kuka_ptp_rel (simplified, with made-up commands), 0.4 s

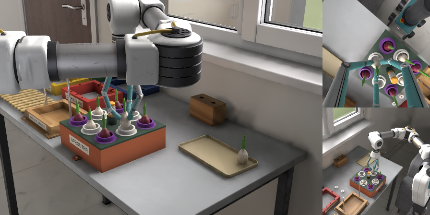R joints 97 39 -85 105 -89 95 148, 491 -84 127, 0 0 -100, -15 99 0, 22, tips 0 -16 199, 15 9 200, -16 9 200. Torso joints 255. Base. Camera -129 -1004 605, 59 72 -38, 78 -63 0

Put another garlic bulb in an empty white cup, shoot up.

PTP_REL {A1 -1.50, A2 0.22, A3 -0.74, A4 0.16, A5 -1.57, A6 -1.32, A7 -0.13}
GRIP(7.7)
SET_thumb({thumb_x 0.0, thumb_y -2.4, thumb_z 0.7})
SET_index({index_x 1.2, index_y 0.9, index_z 0.2})
